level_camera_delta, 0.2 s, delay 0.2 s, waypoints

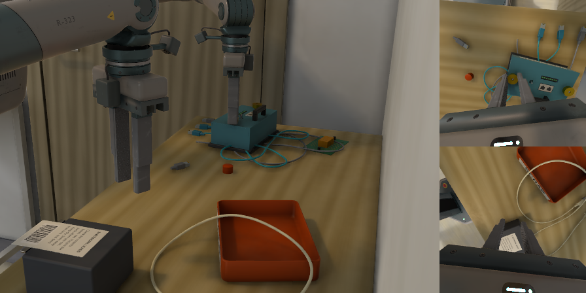R -128 324 749, -1 100 0, 67 1 -74, 42. L 40 381 1274, 0 100 0, 8 0 100, 25. Base. Camera 466, 1 34 94, 100 -2 0

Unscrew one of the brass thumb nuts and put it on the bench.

R500500500500500499500 L500500501500388499494 B500500500
